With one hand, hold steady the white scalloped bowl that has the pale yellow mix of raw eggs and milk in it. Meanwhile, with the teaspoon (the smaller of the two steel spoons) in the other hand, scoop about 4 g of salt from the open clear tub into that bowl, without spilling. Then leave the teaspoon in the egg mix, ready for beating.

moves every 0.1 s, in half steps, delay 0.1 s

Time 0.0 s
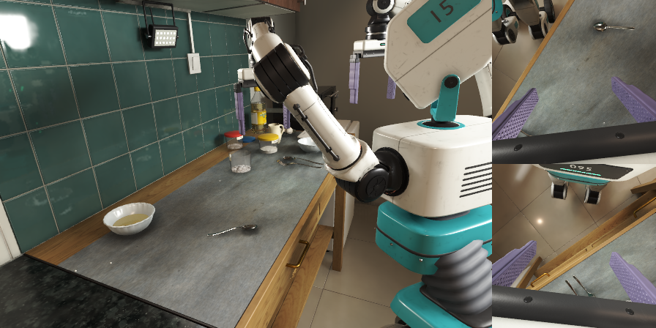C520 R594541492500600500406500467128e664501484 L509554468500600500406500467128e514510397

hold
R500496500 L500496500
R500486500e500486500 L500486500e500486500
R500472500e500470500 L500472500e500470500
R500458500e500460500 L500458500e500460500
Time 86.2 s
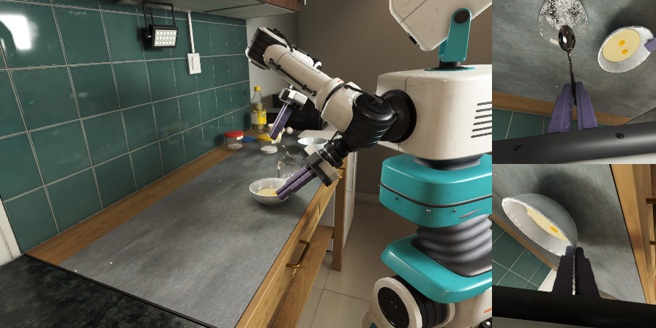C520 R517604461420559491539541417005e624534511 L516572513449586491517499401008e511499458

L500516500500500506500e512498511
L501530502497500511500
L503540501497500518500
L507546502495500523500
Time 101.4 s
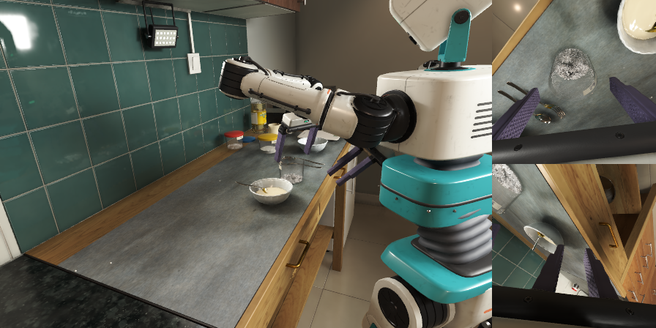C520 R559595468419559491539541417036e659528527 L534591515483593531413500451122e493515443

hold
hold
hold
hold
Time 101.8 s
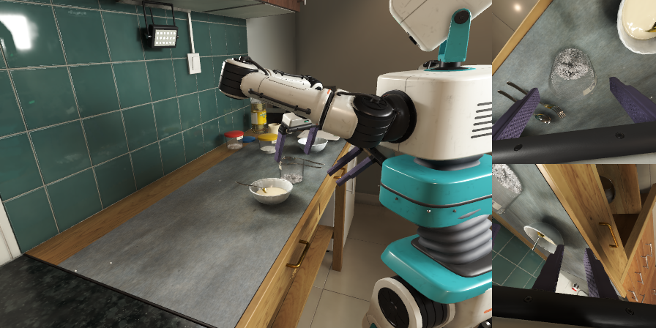C520 R559595468419559491539541417036e659528527 L534591515483593531413500451122e493515443

L499510503500500500497e503496503
L497522505500500500496
L496540508
L495552510500500500497
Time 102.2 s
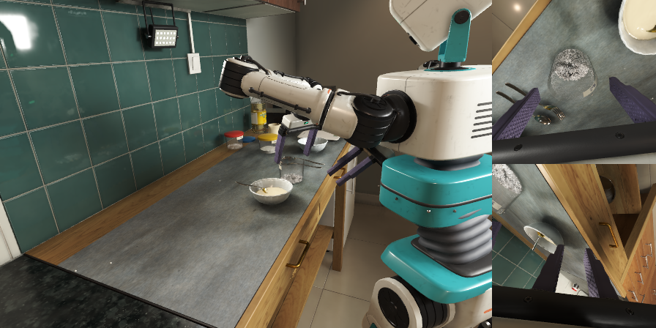C520 R559595468419559491539541417036e659528527 L534594516483593531413500451118e493515444

L493550511
L494540513500500500497
L496530508
L497522505
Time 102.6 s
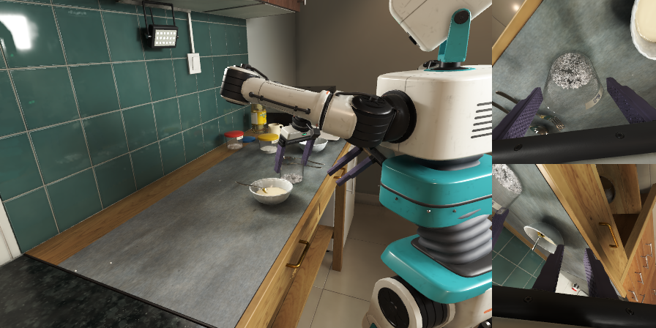C520 R559595468420559491539541417036e659528527 L533604518483594531413500451112e493520447

L497512503
L499508503
hold
hold
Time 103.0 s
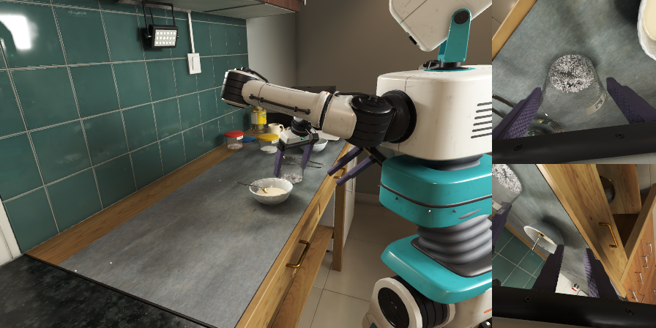C520 R559595468419559491539541417036e659528527 L532607519483594531413500451112e493521448

L500498500500500500497
hold
hold
L500500500500500500496
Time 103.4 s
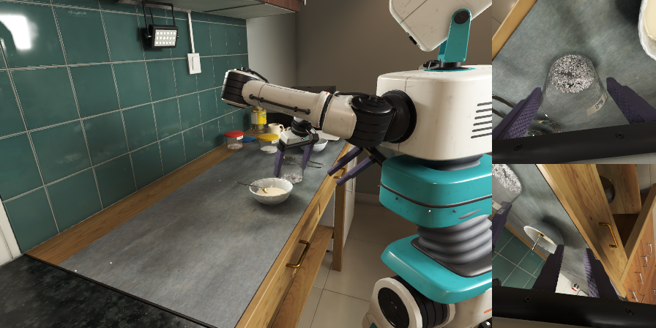C520 R559595468419559491539541417036e659528527 L532607519483594531413500451112e493521448

L500500500500500500497
hold
L500500500500500500497
hold
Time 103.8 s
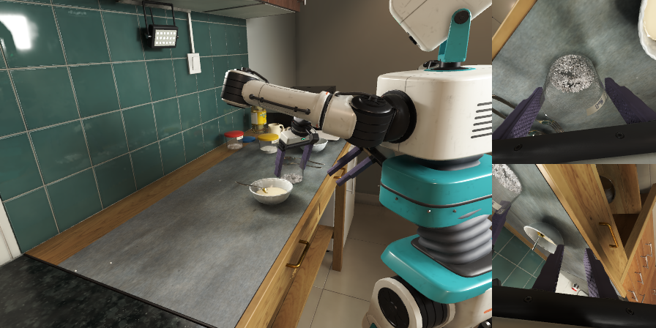C520 R559595468419559491539541417036e659528527 L532607519483594531413500451106e493521448

L500500500500500500497
hold
L500500500500500500497
hold
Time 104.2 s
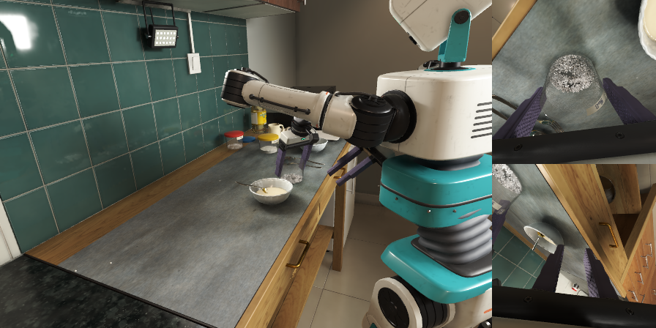C520 R559595468419559491539541417036e659528527 L532607519483594531413500451100e493521448

L500500500500500500497
hold
L500500500500500500497
hold
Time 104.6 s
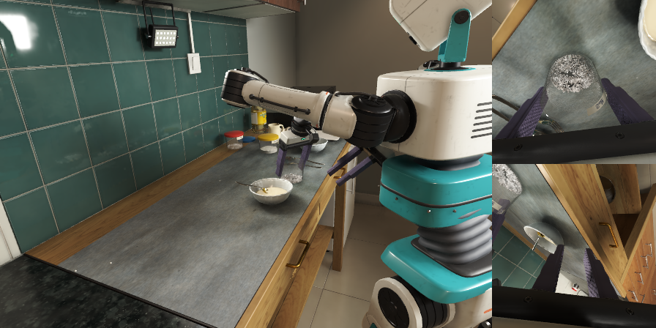C520 R559595468419559491539541417036e659528527 L532607519483594531413500451094e493521448

L498500501
L495494504
L488488508
L471486520502498499500e500492494
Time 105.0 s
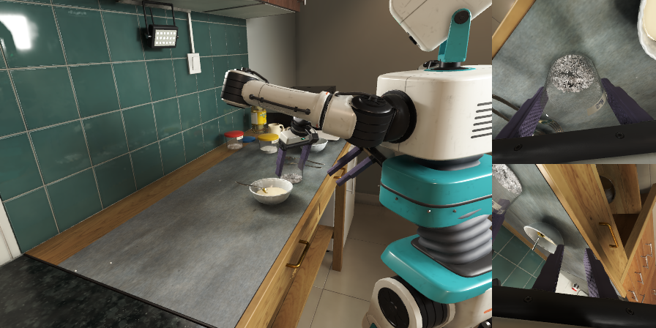C520 R559595468419559491539541417036e659528527 L532607520483594531413500451093e493521448

L453490530500494500500
L440496541500494500500
L431500546500494500500
L425500548501494502500
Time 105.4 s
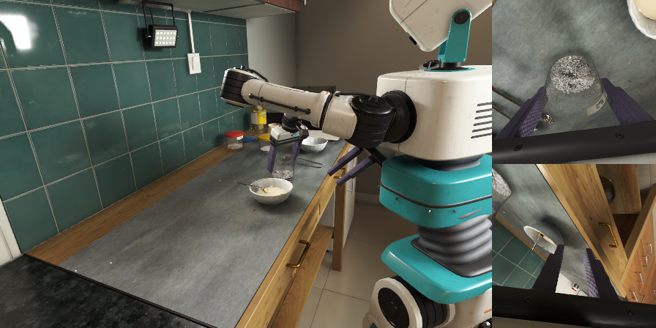C520 R559595468419559491539541417036e659528527 L523605526482594530414500449093e493521447

L426498550501494502500
L428498549502492499500e508504518
L430500549502492499500
L428498549503494501500
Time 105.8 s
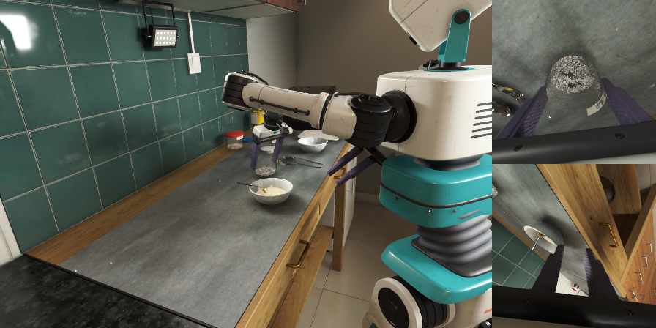C520 R559595468419559491539541417036e659528527 L507605537481594529417500444093e494523449

L428500549501494502500
L425500548501492502500
L431502546501494502500
L450508534501496502500
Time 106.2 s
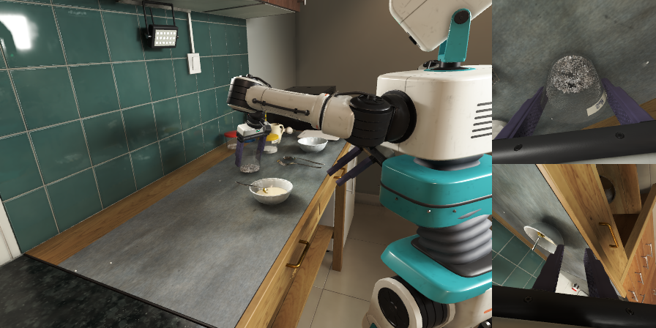C520 R559595468419559491539541417036e659528527 L491605548479594528420500440093e497527456

L473512520
L488510508503498501500
L497506503
hold
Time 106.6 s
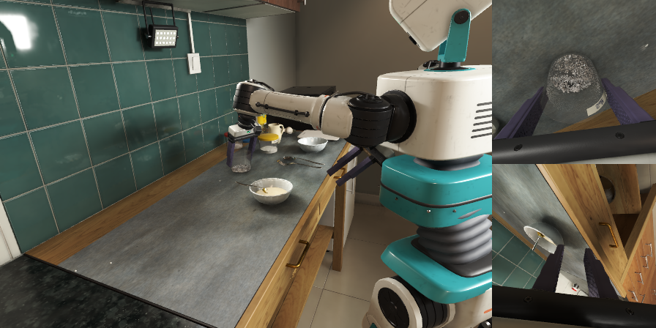C520 R559595468420559491539541417036e659528527 L483607553478593528421500438093e499530460

hold
hold
hold
L500502500500500500525
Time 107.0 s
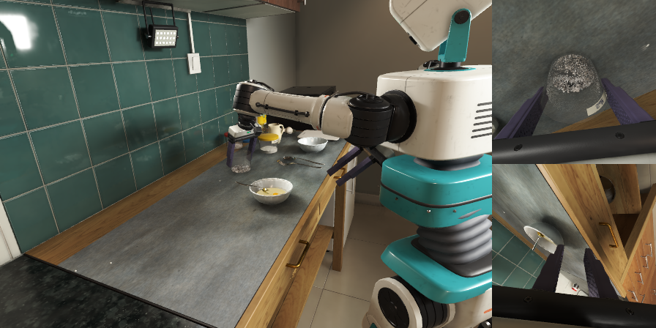C520 R559595468419559491539541417036e659528527 L483607553478593528421500438093e499530460

hold
hold
hold
hold
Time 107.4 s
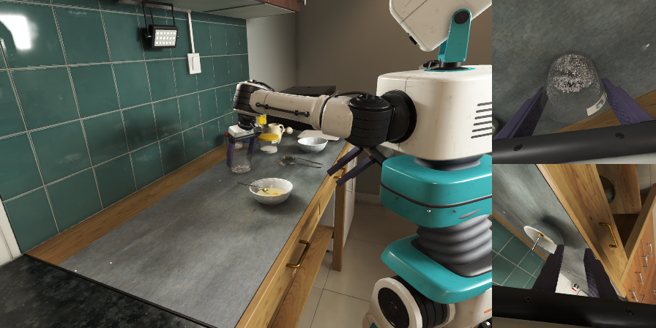C520 R559595468419559491539541417036e659528527 L483607553478593528421500438103e499530460

hold
L500496500
L503482495
L509464489e494476487
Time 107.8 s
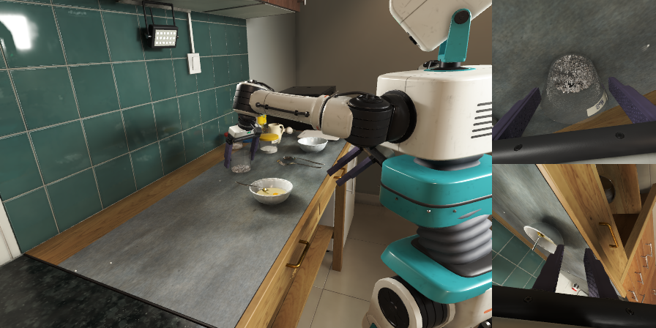C520 R559595468419559491539541417036e659528527 L483607553478593528421500438118e499530460

L519444475496502501500e493460479
L531434460493506504500
L543434446490508508500
L551442430486510509460
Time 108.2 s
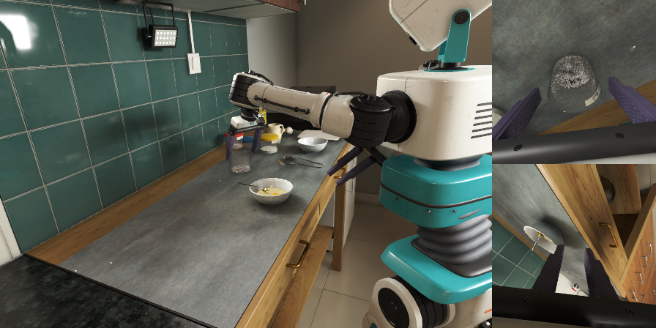C520 R559595468419559491539541417036e659528527 L488596548477593527420497440118e497523455

L558454422482514510460e493460466
L563468418482514508460e497464472
L566478415482512508460e498470475
L568486412480512509460e500476481
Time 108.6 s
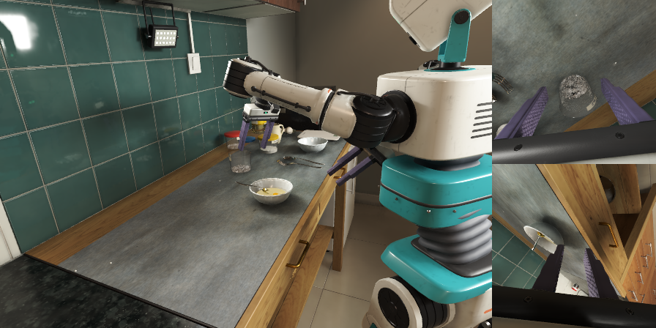C520 R559595468419559491539541417036e659528528 L500586531472594520416485448082e495514447

L567494410480512509460e502480487
L567500410479512507460e504482492
L567506410479512507460e506482498
L565512409481514506479e507486502
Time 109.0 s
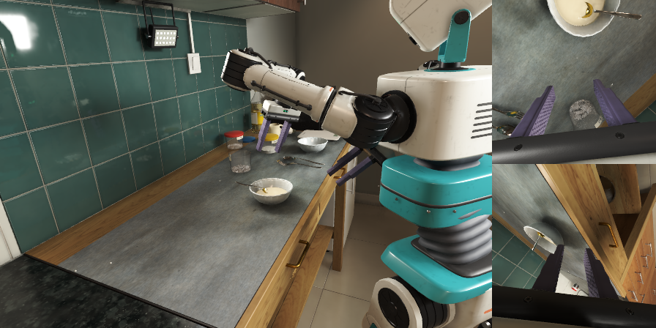C520 R559595468419559491539541417036e659528527 L514584512467594510413473459057e495510444

L560520408481512506500e508490506
L554526410480512504500e511494513
L544534418480512504500
L532538430482510504500
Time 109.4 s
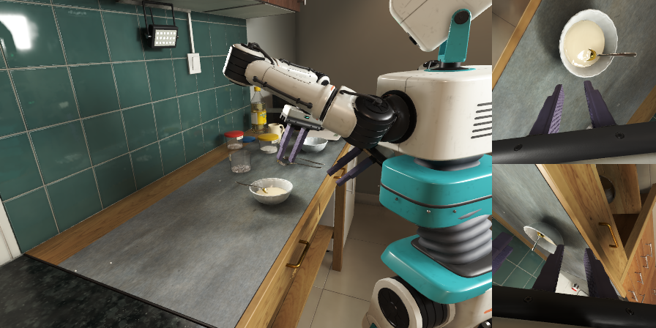C520 R559595468420559491539541417036e659528528 L527588492462592502411464472036e497507444

L515534451486506503500
L505524471492504501500
L502512487
hold
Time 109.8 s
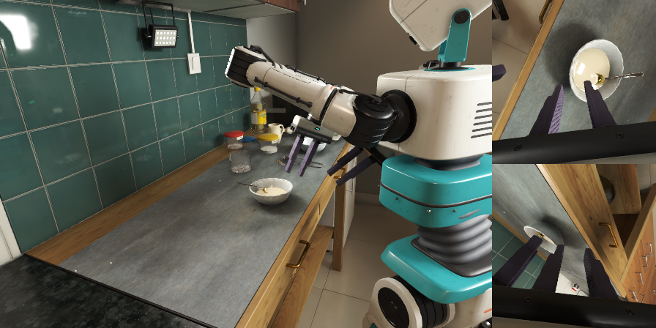C520 R559595468419559491539541417036e659528527 L531595481459591496411459481036e498509448

hold
hold
hold
hold
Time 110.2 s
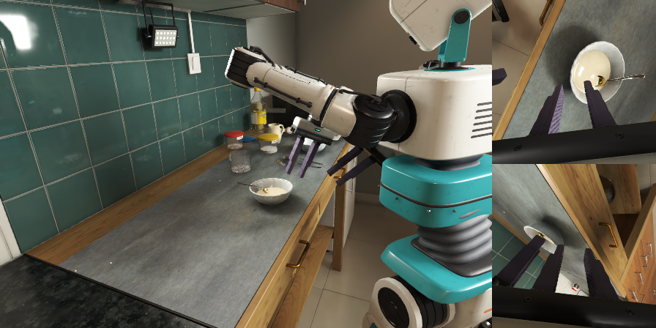C520 R559595468419559491539541417036e659528527 L531595481460591495411459481036e498509447

hold
hold
hold
hold
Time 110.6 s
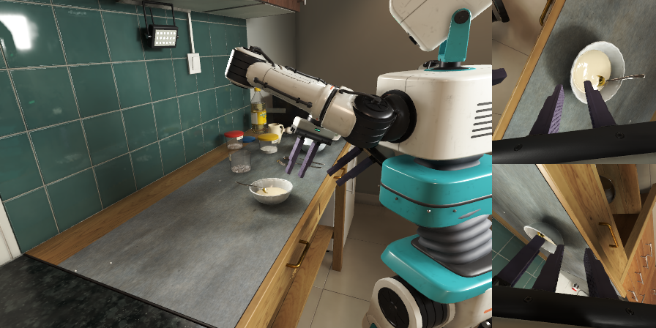C520 R559595468419559491539541417036e659528527 L531595481460591495411459481036e498509447

hold
hold
hold
hold
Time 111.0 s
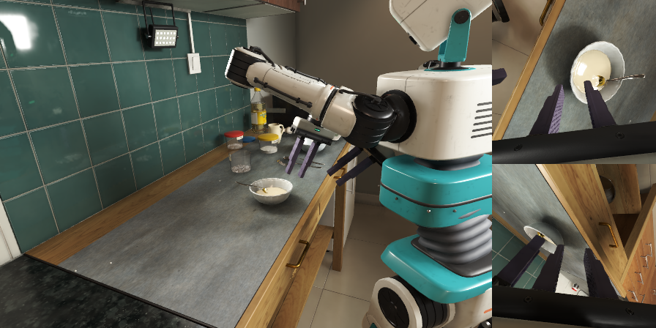C520 R559595468419559491539541417036e659528528 L531595481460591495411459481036e498509447

hold
hold
hold
L496514499
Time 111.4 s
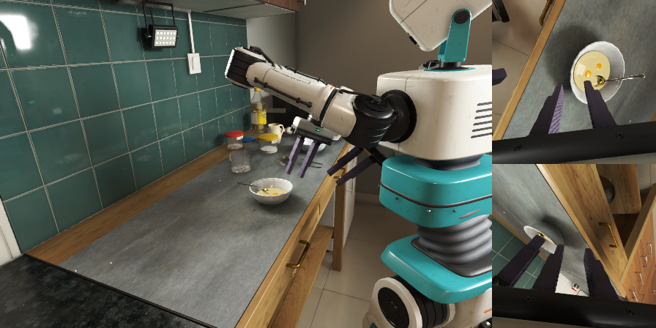C520 R559595468419559491539541417036e659528528 L531595481460591495411459481036e498509447

L492528501
L487536500
L487536500
L491530497
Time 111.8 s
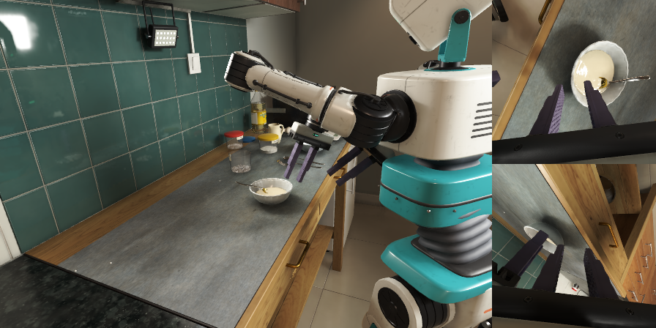C520 R559595468419559491539541417036e659528527 L529600481460591495411459481036e497512448

L493522498
L496514499
L498508501
L498504501
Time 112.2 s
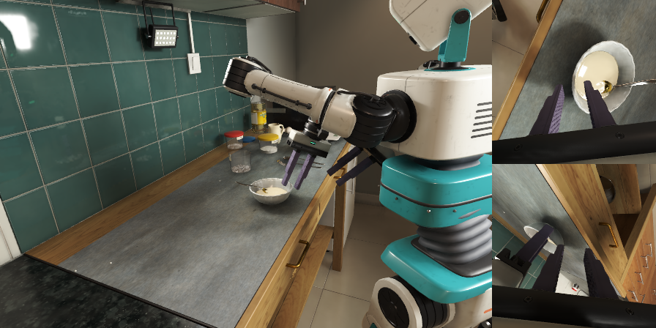C520 R559595468419559491539541417036e659528527 L528605480460591495411459481036e496515448

hold
hold
L500500500500500500493
hold
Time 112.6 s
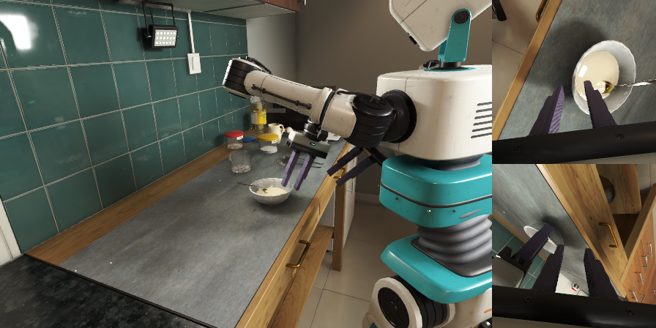C520 R559595468419559491539541417036e659528527 L527606481460591495411459481036e495515448

hold
hold
L500500500500500500493
hold
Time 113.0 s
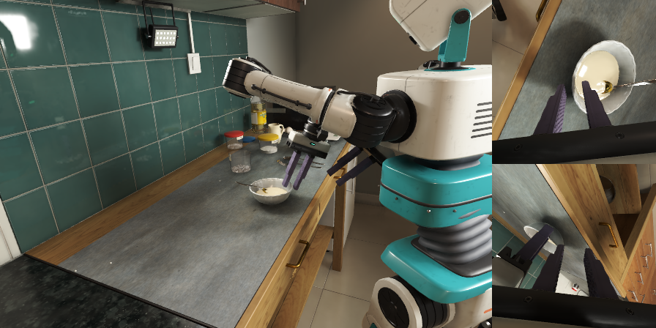C520 R559595468419559491539541417036e659528527 L527606481460591495411459481029e495515448

L500500500500500500493
hold
L500500500500500500494
hold
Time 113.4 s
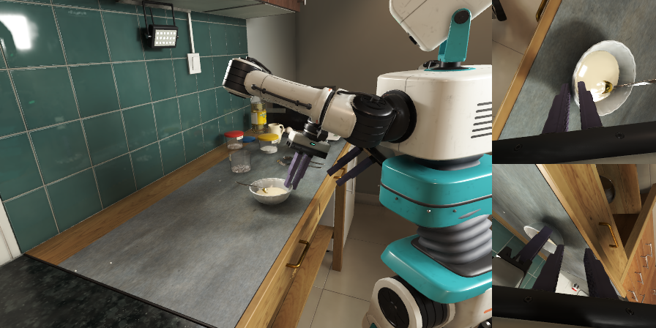C520 R559595468419559491539541417036e659528527 L527606481460591495411459481015e495515448

L500500500500500500497
hold
hold
L497500499
